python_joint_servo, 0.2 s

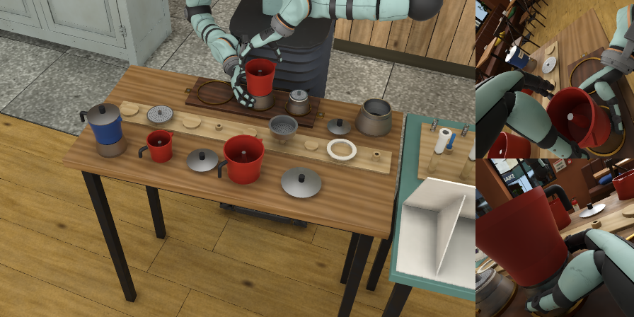R joints -4 15 -35 121 12 -29 88, 375 12 839, 24 93 -28, 97 -25 0, 70, tips 13 -2 104, 18 79 106, 3 83 105. L joints 90 55 -80 131 80 -60 57, 375 16 947, -1 1 -100, -45 89 2, 81, tips 13 14 102, 18 -92 103, 4 -92 104. Torso joints 226. Base. Camera 1500 292 1788, -66 -20 -73, -28 96 -1
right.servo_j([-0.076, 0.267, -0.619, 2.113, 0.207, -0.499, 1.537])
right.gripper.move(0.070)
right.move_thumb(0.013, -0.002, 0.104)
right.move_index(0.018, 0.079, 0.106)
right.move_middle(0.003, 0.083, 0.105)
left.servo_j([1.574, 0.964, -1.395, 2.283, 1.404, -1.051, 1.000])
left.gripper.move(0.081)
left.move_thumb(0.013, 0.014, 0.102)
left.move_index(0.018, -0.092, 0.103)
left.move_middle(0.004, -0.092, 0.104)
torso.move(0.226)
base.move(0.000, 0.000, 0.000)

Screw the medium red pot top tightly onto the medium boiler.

right.servo_j([-0.075, 0.271, -0.619, 2.114, 0.210, -0.498, 1.538])
right.gripper.move(0.056)
right.move_thumb(0.012, 0.028, 0.102)
right.move_index(0.018, 0.061, 0.106)
right.move_middle(0.003, 0.069, 0.105)
left.servo_j([1.631, 0.873, -1.436, 2.362, 1.282, -1.411, 1.746])
